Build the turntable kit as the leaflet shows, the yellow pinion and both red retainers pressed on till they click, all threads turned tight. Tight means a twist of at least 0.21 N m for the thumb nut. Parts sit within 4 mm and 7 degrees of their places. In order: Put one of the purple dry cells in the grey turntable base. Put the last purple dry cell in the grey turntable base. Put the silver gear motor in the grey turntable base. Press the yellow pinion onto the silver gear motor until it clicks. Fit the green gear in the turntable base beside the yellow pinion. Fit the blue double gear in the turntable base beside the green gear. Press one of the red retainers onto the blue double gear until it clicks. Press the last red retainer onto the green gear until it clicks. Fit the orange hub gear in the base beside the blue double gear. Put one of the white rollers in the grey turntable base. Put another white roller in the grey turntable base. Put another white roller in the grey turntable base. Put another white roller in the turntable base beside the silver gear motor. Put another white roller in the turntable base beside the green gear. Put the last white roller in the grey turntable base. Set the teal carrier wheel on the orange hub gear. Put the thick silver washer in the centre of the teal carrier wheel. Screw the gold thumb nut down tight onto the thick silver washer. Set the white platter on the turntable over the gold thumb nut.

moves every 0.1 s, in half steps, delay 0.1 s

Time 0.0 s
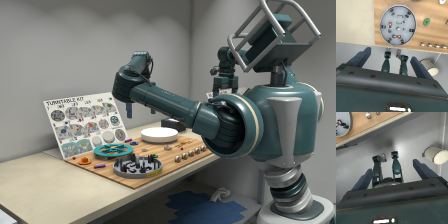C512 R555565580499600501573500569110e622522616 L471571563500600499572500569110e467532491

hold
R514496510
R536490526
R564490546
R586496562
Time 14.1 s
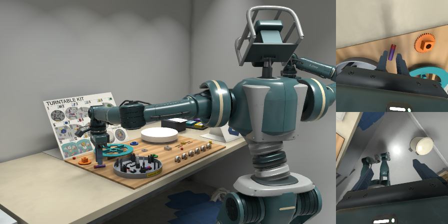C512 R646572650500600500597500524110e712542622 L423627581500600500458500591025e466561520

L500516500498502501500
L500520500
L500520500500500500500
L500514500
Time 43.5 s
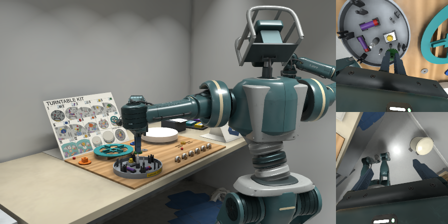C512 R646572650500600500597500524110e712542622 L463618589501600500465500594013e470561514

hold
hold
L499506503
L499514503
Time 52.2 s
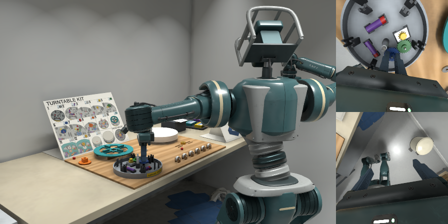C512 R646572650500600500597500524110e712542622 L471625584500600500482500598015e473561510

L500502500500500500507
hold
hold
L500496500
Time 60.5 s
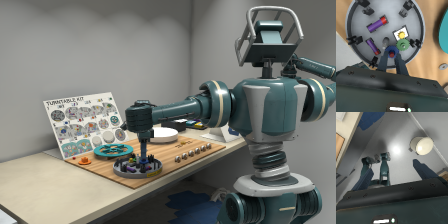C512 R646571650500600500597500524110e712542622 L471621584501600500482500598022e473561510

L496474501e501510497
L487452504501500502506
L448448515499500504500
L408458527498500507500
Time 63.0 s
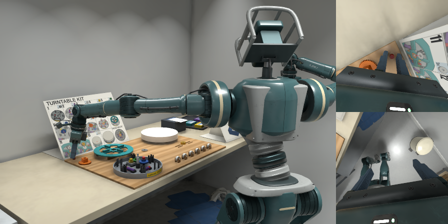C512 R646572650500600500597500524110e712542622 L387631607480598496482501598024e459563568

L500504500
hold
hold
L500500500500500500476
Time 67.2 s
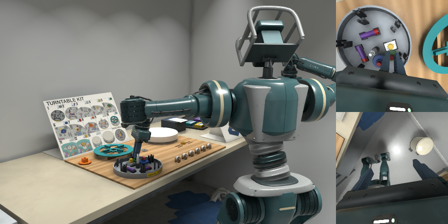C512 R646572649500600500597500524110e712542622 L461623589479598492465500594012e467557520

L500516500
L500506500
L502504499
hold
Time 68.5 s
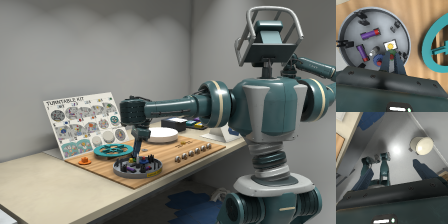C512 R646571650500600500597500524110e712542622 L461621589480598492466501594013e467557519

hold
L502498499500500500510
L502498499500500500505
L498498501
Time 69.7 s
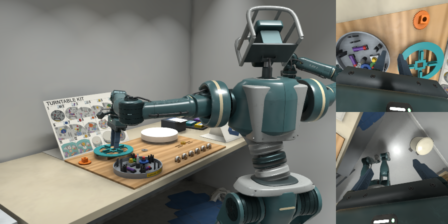C512 R646572650500600500597500524110e712542622 L432612592492600494449501586033e463558527

L385532515506482492500
L394542512506482494500
L421548509505486496500
L449548506504490499500
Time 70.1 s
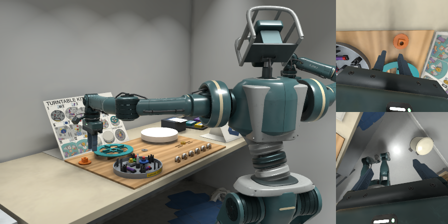C512 R646572650500600500597500524110e712542622 L411617594499600498439501579033e460557538

L476532504
hold
hold
L499500498500500500500
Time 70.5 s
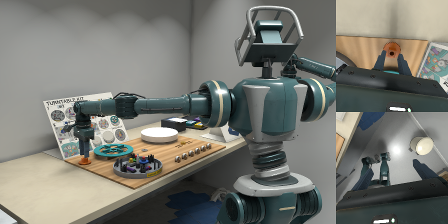C512 R646572650500600500597500524110e712542622 L404624595500600500436500577033e459558544

hold
hold
L500508500
L500518500
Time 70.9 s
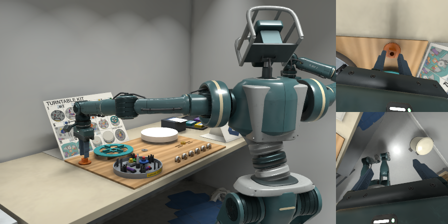C512 R646572650500600500597500524110e712542622 L404624595500600500436500577033e459558545

L500522500
L501520502
L501516502
L500512500
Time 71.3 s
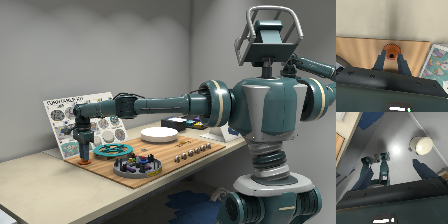C512 R646572650500600500597500524110e712542622 L404628595500600500436501576033e459559546

hold
hold
L500500500499498498467
hold
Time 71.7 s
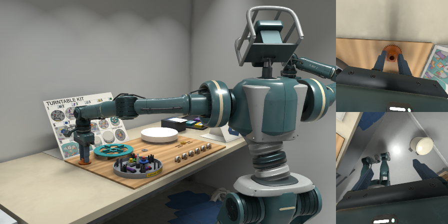C512 R646572650500600500597500524110e712542622 L404629595500600500436501576032e459559546

L500500500500500500500
hold
L500500500
hold
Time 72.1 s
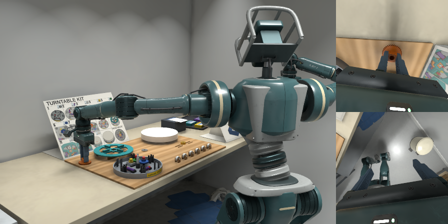C512 R646572650500600500597500524110e712542622 L404629595501600499435501576021e459559546

hold
L508470497
L523440494500498500500
L556426484500494500500
L588428473500492500500e521498411
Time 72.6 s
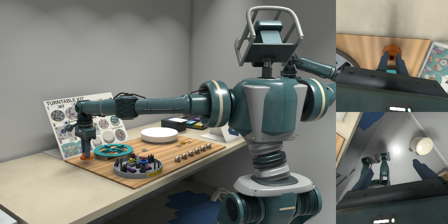C512 R646572650500600500597500524110e712542622 L408621594500600499434501575021e459558542

Re499504503 L609442466500490500500e529508404
L618458463499490498500
L625474463499490498500
L628484461499490498500
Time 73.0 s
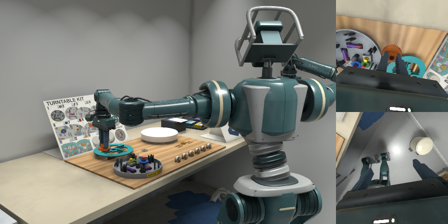C512 R646572650500600500597500524110e712543623 L434610586499600499429500570021e467559519

L630492461499490498500e542512429
L624500461499490496500e541514438
L603508468499492496500e534508455
L577512477499494498500e525500468
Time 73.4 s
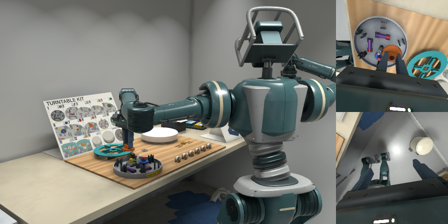C512 R646571650500600500597500524110e712543623 L460609579499600499424500565021e476561506

L542510488e514504485
Le504502494
L503502501
L501502502499500498500
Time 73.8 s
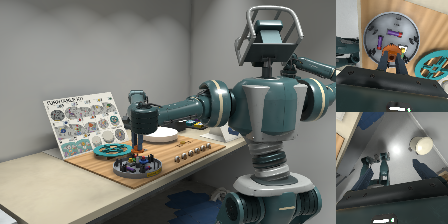C512 R646572650500600500597500524110e712543623 L465610577500600499423500564021e477561504

hold
L500500500
hold
L499510498
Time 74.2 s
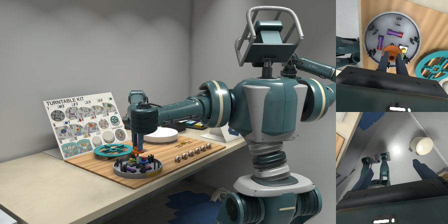C512 R646572650500600500597500524110e712543623 L465610577500600499423501564021e477561504

L499520498
L500524500
L500524500
L500520500
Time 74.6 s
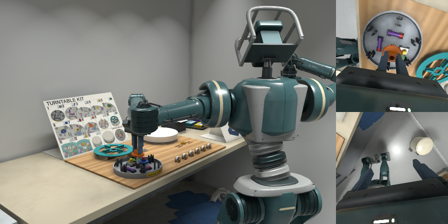C512 R646572650500600500597500524110e712543623 L465614577500600499423501564021e477560504

L500516500
hold
hold
L500500500
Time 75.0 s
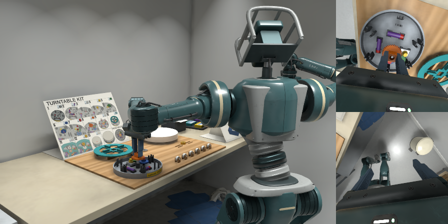C512 R646572650500600500597500524110e712543623 L465617577500600499423501564021e477560504

hold
L500502500
L500508500
L500516500
L500520500
L500520500e500506500
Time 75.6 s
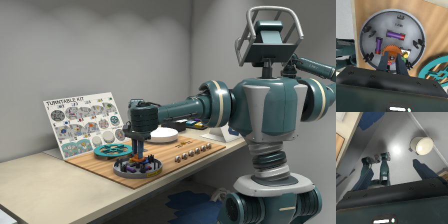C512 R646572650500600500597500524110e712543623 L465620577500600499423501564021e477559504

L500516500
L500510500
hold
L500502500500500500510
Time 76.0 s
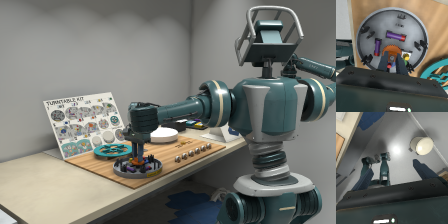C512 R646572650500600500597500524110e712543623 L465622577500600499423501564021e477560504

L500500500500500500506
hold
hold
L500496500
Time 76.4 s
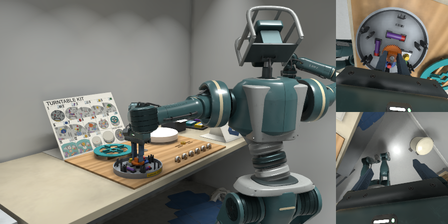C512 R646572650500600500597500524110e712543623 L465623577500600499423501564027e477560504

L503476503500498500500
L511454509500494500508
L537442530500482500500
L565444550500470500500e465502546
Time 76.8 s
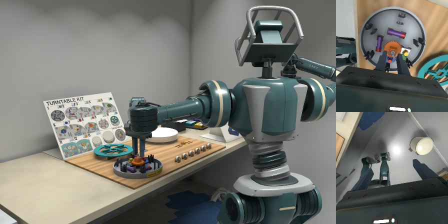C512 R646572650500600500597500524110e712543623 L467616579500600499421501561032e477560504

L583458565500464500500e452504571
L592472573500462500500
L597484575500460500500
L599492575499460498500
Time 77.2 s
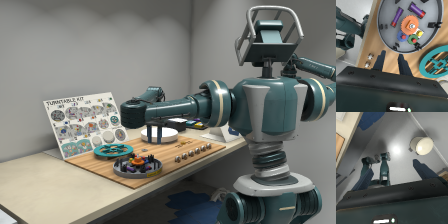C512 R646571650500600500597500524110e712542623 L485607593499600499408500538035e467560519

L597496575501460497500
L597500577502460499500
L597506577502460499500
L597512575501460497500
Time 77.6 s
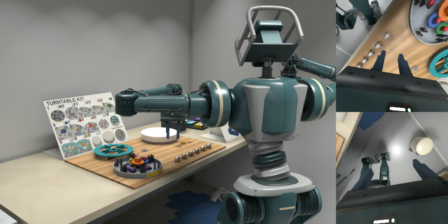C512 R646572650500600500597500524110e712542623 L505607610499600499401499510035e458556548

L597520575499460498500e525492650
L594528574500460500500e540496645
L592538573502462499500e552502630
L585548566502464499500e554514611
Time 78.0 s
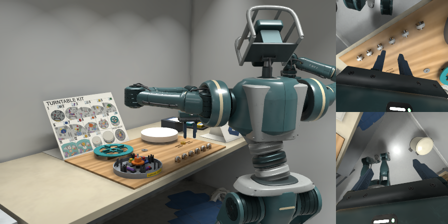C512 R646572650500600500597500524110e712543623 L528613628499600499402499478035e465555588

L563550551502470499500
L538546532502480499500
L516530516502490499500
L504512505
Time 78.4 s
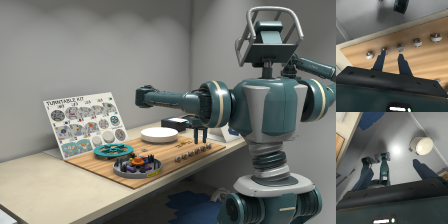C512 R646571650500600500597500524110e712543623 L537622636499600499407499463035e473559600

hold
L500500500500500500500
hold
B500500501
B500500508
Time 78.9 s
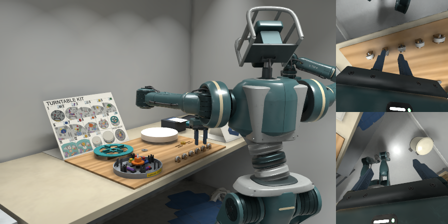C512 R646572650500600500597500524110e712543623 L538622636499600500407499462035e473559601

B499500521
B499500536
B499500550
B499499561
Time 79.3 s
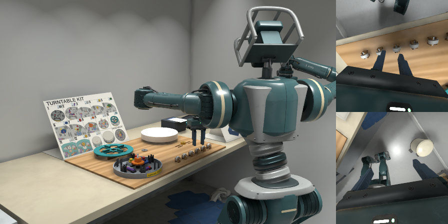C512 R638572653500600500595500532110e705543634 L532622632499600500410499455035e469559588

B499499568
B499499572
B499500573
B499500570
